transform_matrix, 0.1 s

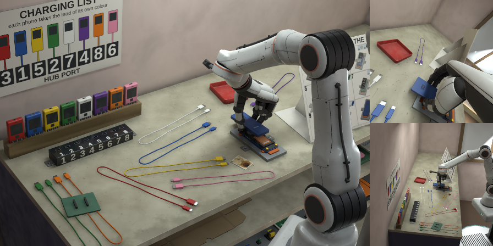R 456 -378 46, -1 -2 -100, -35 -93 3, 45, tips 21 36 176, 34 102 178, 10 103 178, -14 61 79, -31 59 72. Camera -144 1156 1139, 39 -72 -57, -85 -52 8
matrix: 0.935 -0.355 -0.013 0.456 -0.355 -0.935 -0.025 -0.378 -0.003 0.028 -1.000 0.046; gripper: 0.045; thumb: 0.021 0.036 0.176; index: 0.034 0.102 0.178; middle: 0.010 0.103 0.178; ring: -0.014 0.061 0.079; little: -0.031 0.059 0.072

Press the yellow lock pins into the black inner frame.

matrix: 0.935 -0.354 -0.013 0.456 -0.355 -0.935 -0.026 -0.378 -0.003 0.029 -1.000 0.046; gripper: 0.030; thumb: 0.024 0.075 0.163; index: 0.032 0.083 0.174; middle: 0.009 0.084 0.172
